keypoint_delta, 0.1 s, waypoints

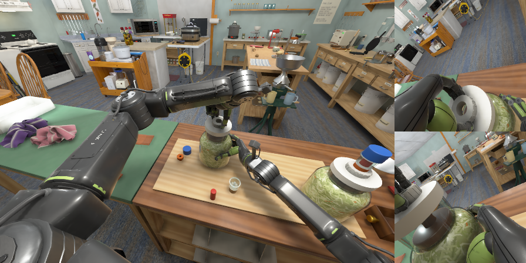R 105 453 461, -83 34 43, 46 0 89, 96, tips 15 -36 107, 21 121 115, 4 120 116, -12 117 116, -28 112 97. L 85 324 467, -4 100 7, 35 8 -93, 45, tips 16 -17 124, 24 -77 125, 7 -77 125, -10 -43 56, -22 -42 51. Base. Camera 559, 0 63 78, 100 0 0

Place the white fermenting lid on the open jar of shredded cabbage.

R500499501499501498498502499t500502502i499494502m500499500r500498501l500500500 L497506507494499512506502483t500483497i499507499m500509498r500500500l501501501 B501500500
